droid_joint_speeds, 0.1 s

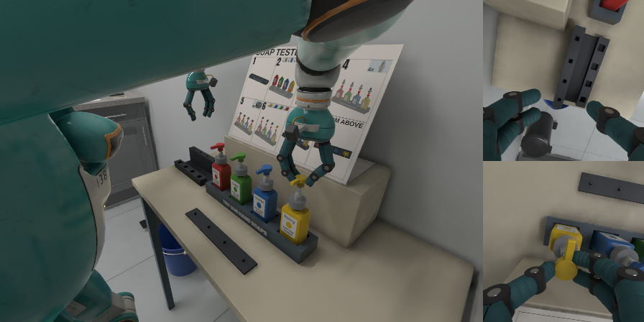R joints 106 60 -94 90 -74 78 114, 511 -201 192, 0 0 -100, -43 90 0, 15, tips 0 -16 145, 12 16 146, -12 16 146. L joints 92 76 -73 101 -79 89 -110, 464 288 220, 0 -1 -100, -91 -42 0, 50, tips 0 34 145, 12 -33 146, -12 -33 147. Torso joints 479. Base. Camera 205 -490 427, 43 78 -44, 87 -48 0

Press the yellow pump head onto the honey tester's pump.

[0.00, -0.01, 0.00, -0.03, 0.01, 0.01, -0.02, 1.00, 0.000, 0.000, 0.000, 0.000, 0.000, 0.000, 0.000, 0.000, 0.000, 0.00, -0.01, 0.00, -0.01, 0.00, 0.00, -0.01, 0.60, 0.000, 0.000, 0.000, 0.000, 0.000, 0.000, 0.000, 0.000, 0.000, 0.001, 0.000, 0.000, 0.00]
